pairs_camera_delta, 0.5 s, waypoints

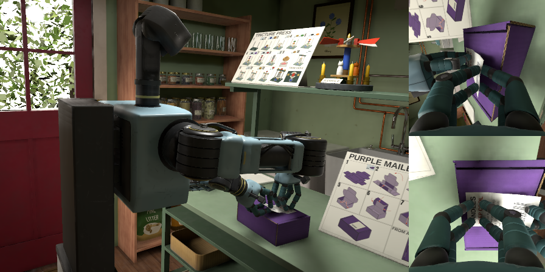R 276 235 1134, -4 98 18, -86 6 -50, 8, tips 19 -12 131, 19 12 131, -19 12 131, -19 -11 131. L 205 226 1091, 70 48 53, -50 86 -12, 0, tips 19 11 127, 19 -1 125, -19 -3 126, -19 8 128. Base. Camera 518, 4 -98 -18

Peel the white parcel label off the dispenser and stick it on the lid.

R: position x=+1 y=+5 z=+0 rotation rx=-0.1 ry=+0.0 rz=+0.3 grip=+4 thumb thumb_x=+0 thumb_y=-4 thumb_z=+2 index index_x=+0 index_y=+0 index_z=+0 middle middle_x=+0 middle_y=+0 middle_z=+0 ring ring_x=+0 ring_y=-6 ring_z=+2 | L: position x=-2 y=-1 z=-2 rotation rx=-0.1 ry=+0.1 rz=+0.1 grip=+7 thumb thumb_x=+0 thumb_y=+5 thumb_z=+3 index index_x=+0 index_y=-7 index_z=+4 middle middle_x=+0 middle_y=-5 middle_z=+3 ring ring_x=+0 ring_y=+5 ring_z=+3 | base forward=+0 left=+0 turn_left=+0.0
